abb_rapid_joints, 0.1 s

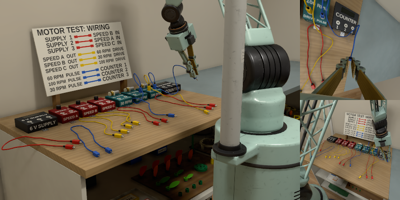R joints 23 29 122 -56 30 23, 597 -399 127, -1 -45 -89, 6 -89 45, 12. Torso joints 47. Camera -522 988 489, 69 -67 -27, -70 -71 -2
MoveAbsJ [23.5,29.2,122.1,-55.8,30.1,22.8], vmax, fine, tool0;
g_MoveTo 11.6;
Set_torso [46.6];

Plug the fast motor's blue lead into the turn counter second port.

MoveAbsJ [25.5,27.4,123.9,-62.2,19.7,29.1], vmax, fine, tool0;
g_MoveTo 0.0;
